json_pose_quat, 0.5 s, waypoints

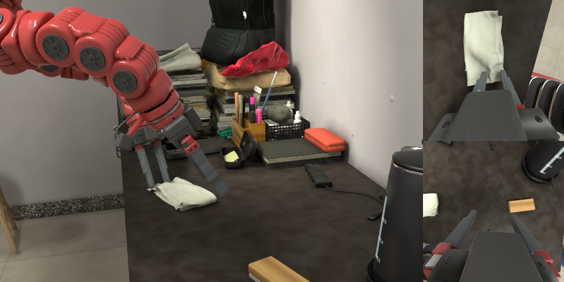R 557 -438 156, 50 7 -86, 14 -99 0, 79. L 489 -49 20, 18 -45 -88, -92 -38 1, 31. Camera 415 -1273 474, 16 95 -28, 98 -18 -5
{"right": {"position": [0.557, -0.438, 0.156], "rotation": [0.019, -0.963, -0.068, -0.260], "gripper": 0.079}, "left": {"position": [0.489, -0.049, 0.020], "rotation": [0.141, 0.806, -0.537, 0.205], "gripper": 0.031}}

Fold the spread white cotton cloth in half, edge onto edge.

{"right": {"position": [0.557, -0.438, 0.155]}, "left": {"position": [0.489, -0.042, 0.035], "rotation": [0.067, 0.830, -0.546, 0.095]}}
